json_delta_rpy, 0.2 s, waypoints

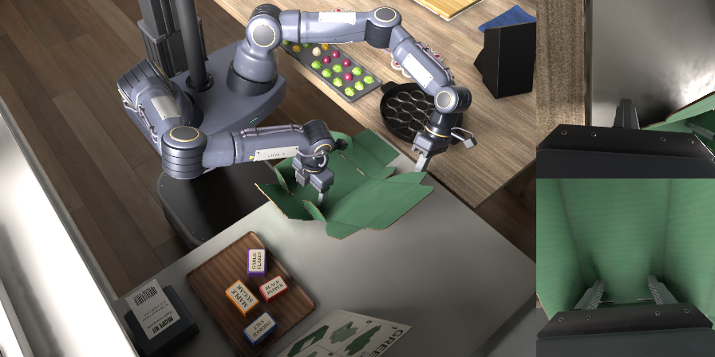R 488 28 15, 0 0 -100, 100 3 0, 79. L 636 289 37, 16 -42 -89, -2 -91 42, 0. Base. Camera 957 -467 1034, -46 34 -82, 61 79 -1

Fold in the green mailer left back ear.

{"right": {"position": {"x": -0.5, "y": -0.8, "z": -11.7}, "rotation": {"roll": 0.0, "pitch": 0.5, "yaw": 0.0}, "grip": 0.73}, "left": {"position": {"x": 6.6, "y": -26.3, "z": -3.1}, "rotation": {"roll": 0.3, "pitch": -0.3, "yaw": 0.2}}}
